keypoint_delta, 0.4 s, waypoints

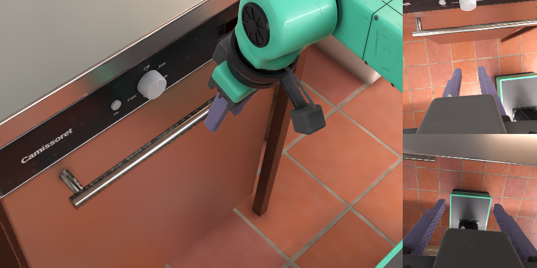R 310 512 789, 0 100 0, 73 0 68, 80. L 54 591 466, -16 95 25, 74 -5 67, 27. Camera 1492, 3 81 59, 100 -4 0

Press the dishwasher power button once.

R500500500500501499500501499 L472553493439467537478465575
